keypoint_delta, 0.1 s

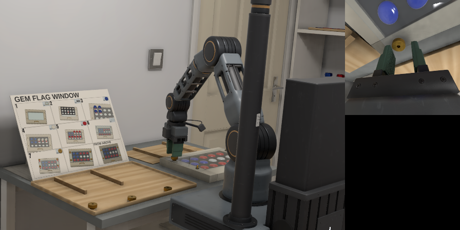R 40 494 1909, 0 100 0, 44 0 -90, 34. Base. Camera 561, 1 18 98, 100 -7 0

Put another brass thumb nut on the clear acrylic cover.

R487488460490500494511500506 B500500500
